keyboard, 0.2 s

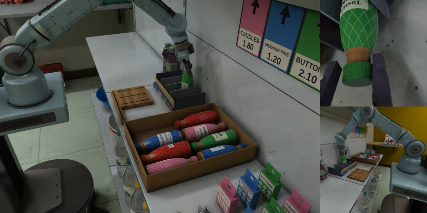R 127 481 1079, 33 94 -5, 15 0 99, 42. Camera 641, 0 54 84, 100 1 0

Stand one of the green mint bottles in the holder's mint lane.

> r2
